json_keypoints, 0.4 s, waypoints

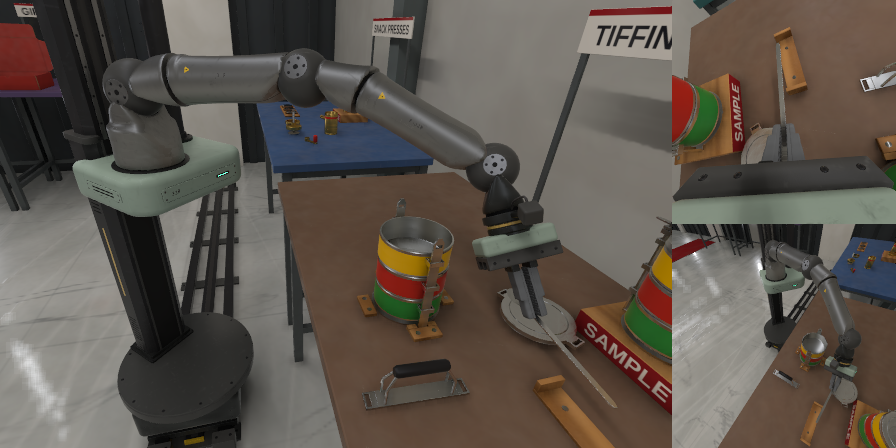R 867 37 67, 51 -32 -80, -77 -58 -26, 7. Base. Camera 804 -472 428, -43 76 -48, 86 51 4
{"arm": {"points": [806.3, 75.3, 162.8, 877.6, 44.7, 70.2, 856.8, 29.1, 63.3]}, "base": [0.0, 0.0, 0.000]}

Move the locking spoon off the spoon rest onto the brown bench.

{"arm": {"points": [771.9, 148.9, 191.1, 831.3, 107.6, 94.9, 814.5, 97.6, 90.9]}}
